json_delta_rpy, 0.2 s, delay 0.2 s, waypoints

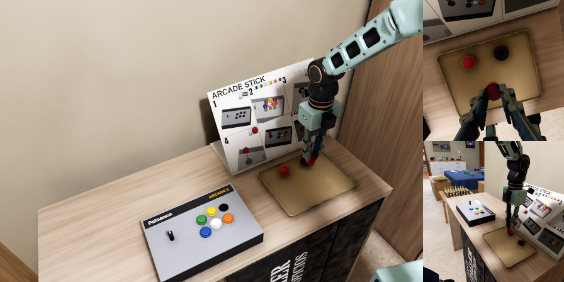R 498 105 135, 0 0 -100, 24 -97 0, 24. Base. Camera -114 461 817, 74 -6 -67, -17 -98 -10

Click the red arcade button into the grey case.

{"arm": {"position": {"x": -36.3, "y": 145.2, "z": 0.8}, "rotation": {"roll": 0.0, "pitch": -0.2, "yaw": 21.7}, "grip": 0.11}}
